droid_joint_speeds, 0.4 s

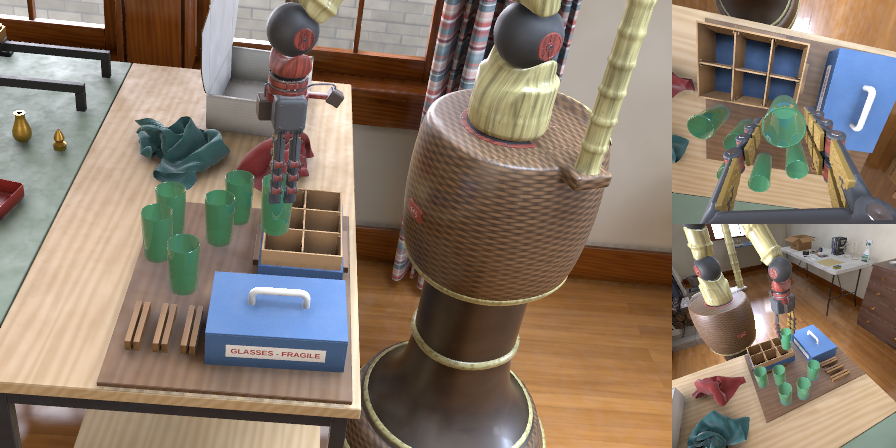R joints -8 8 34 101 0 36 16, 525 74 971, 1 0 -100, 13 99 0, 55. Torso joints 261. Camera 928 1211 1729, -34 -75 -57, -93 35 11

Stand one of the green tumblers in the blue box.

[0.00, -0.03, 0.06, 0.09, 0.01, -0.13, -0.08, 0.60, 0.000]
